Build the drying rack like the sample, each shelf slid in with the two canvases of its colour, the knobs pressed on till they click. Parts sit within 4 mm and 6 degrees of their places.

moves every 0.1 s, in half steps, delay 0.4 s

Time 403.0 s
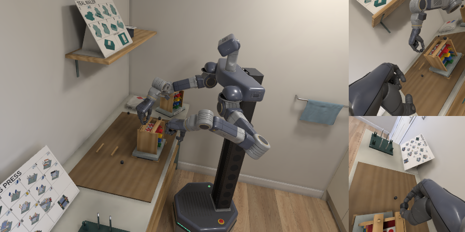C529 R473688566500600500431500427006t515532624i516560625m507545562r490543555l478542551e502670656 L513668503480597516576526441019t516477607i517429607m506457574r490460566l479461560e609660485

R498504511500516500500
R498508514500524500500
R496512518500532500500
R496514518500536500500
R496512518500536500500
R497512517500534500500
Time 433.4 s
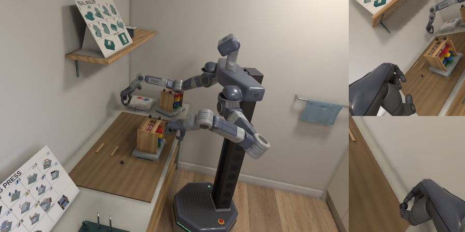C529 R425719683499600500405500469006t515531624i516559625m507545563r490542556l478542551e525683704 L513668503480597516576526441019t516477607i517429607m506457574r490460566l479461560e609660485

R521446406
R525452405e471478474
R531456403e471474474
R535460403
R541464403t503518494m500501499r499501500
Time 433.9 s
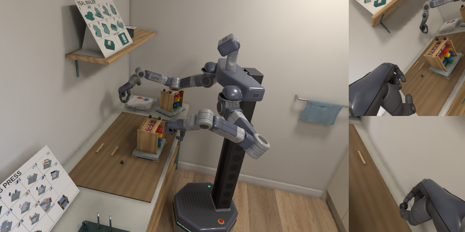C529 R427702659499600500405499469006t515531624i516559625m507545563r490542556l478542551e518677700 L513668503480597516576526441019t516477607i517429607m506457574r490460566l479461560e609660485

R547470404
R551476406497498500500
R553480407e478486459
R560484409
R564488411500500500500
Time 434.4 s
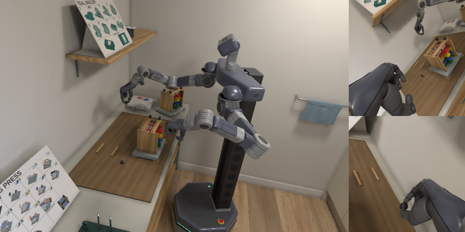C529 R437689629499600500405499469006t515531624i516559625m507545563r490543556l478542551e509672689 L513668503480597516576526441019t516477607i517429607m506457574r490460566l479461560e609660485

R568494413
R572498415
R574502419e487494445
R576506420498500501500e490494443
R578510424e494498440
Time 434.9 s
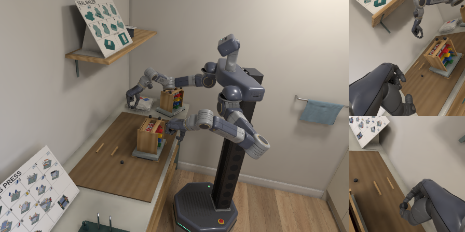C529 R451685606499600499405498469006t516531624i516559625m507546562r490543556l478542551e505670680 L513668503480597516576526441019t516477607i517429607m506457574r490460566l479461560e609660485

R579516428
R575520436
R566520445
R549522462
R532524479
